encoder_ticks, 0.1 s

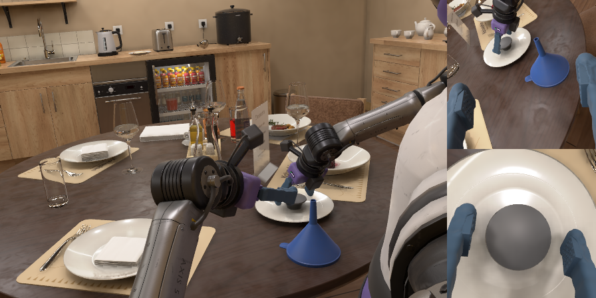R joints 42 88 -65 115 -138 59 80, 446 -534 42, 47 -33 -82, -58 -82 0, 85. L joints 48 7 -53 112 -110 60 -24, 367 -161 231, -4 -93 -37, -98 10 -15, 100. Torso joints 154. Camera 81 443 519, 48 -82 -31, -87 -48 -6
2531,3053,1307,3356,475,2717,2960,85,2590,2133,1446,3318,791,2732,1779,100,154

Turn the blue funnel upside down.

2558,3080,1341,3384,533,2754,2922,85,2552,2085,1402,3281,728,2686,1803,100,154
